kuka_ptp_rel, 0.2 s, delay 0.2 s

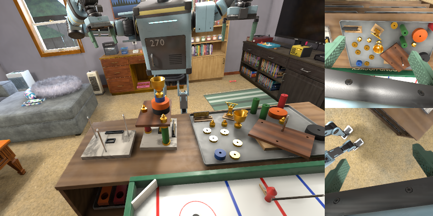R joints 110 66 -67 123 110 -98 -1, 361 -266 1200, 13 22 -97, 88 -47 1, 110. L joints 7 122 14 121 121 -75 31, 351 374 1173, 7 -5 -100, 5 100 -4, 110. Torso joints 498. Base. Camera 1165 165 1301, -84 -18 -52, -15 98 -10

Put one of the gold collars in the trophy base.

L: PTP_REL {A1 5.41, A2 -3.13, A3 -6.09, A4 -0.98, A5 -1.91, A6 0.40, A7 -6.16}
